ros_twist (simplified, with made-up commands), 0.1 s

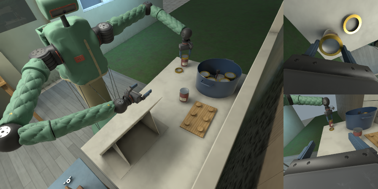R 602 139 992, -17 98 -14, 99 17 0, 110. L 483 756 885, 0 0 -100, -58 -81 0, 71. Base. Camera 1180 -261 1621, -60 40 -70, 66 74 -14

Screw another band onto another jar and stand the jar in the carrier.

right_twist: {linear: {x: 0.000, y: 0.000, z: 0.000}, angular: {x: 0.00, y: 0.00, z: 0.00}}
right_gripper: {position: 0.110}
left_twist: {linear: {x: -0.002, y: 0.006, z: -0.001}, angular: {x: -0.02, y: -0.02, z: -0.88}}
left_gripper: {position: 0.061}
cmd_vel: {linear: {x: 0.000, y: 0.000}, angular: {z: 0.00}}
